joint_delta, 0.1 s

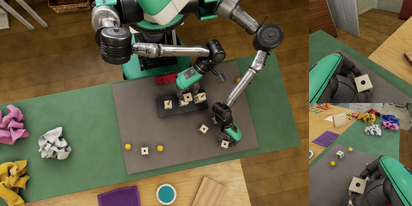R joints 145 -2 -104 92 -81 111 -2, 486 38 1009, 48 3 -87, 6 -100 0, 16, tips 16 24 124, 16 65 126, 6 45 63, -10 42 56, -22 41 51. L joints 114 39 -111 88 -131 67 -45, 716 202 829, 44 -26 -86, -50 -87 1, 17, tips 15 -22 125, 15 -65 126, 6 -44 74, -10 -41 65, -21 -40 59. Torso joints 140. Base. Camera 602 -119 1865, -13 3 -99, 19 98 0

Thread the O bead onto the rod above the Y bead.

R463500498518474497529485t501512497i501489497m500500500r500500500l501499501 L500499500499501500499484t501487497i502513496m500500497r500500498l500500498 B500500500
